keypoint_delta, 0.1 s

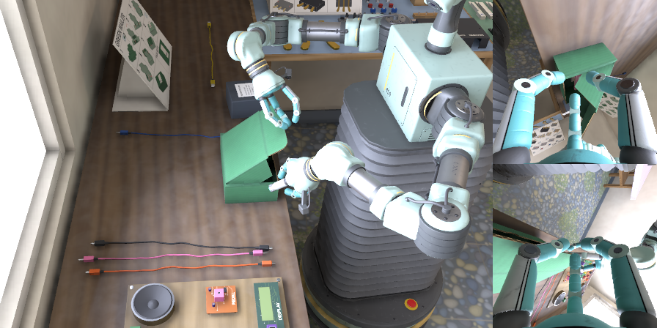R 144 873 1091, 53 65 -55, 6 -67 -74, 20, tips 0 -18 146, 16 9 146, -15 9 147. L 126 968 939, -42 79 44, -82 -12 -57, 36, tips 0 27 147, 22 -13 147, -22 -13 146. Base. Camera 1892, 2 69 72, 100 -3 0

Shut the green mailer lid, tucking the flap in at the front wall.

R499501500501502503501496497t500498501i500500500m500501500 L455486474458464529553489547t500526500i524487500m477487500 B500500500
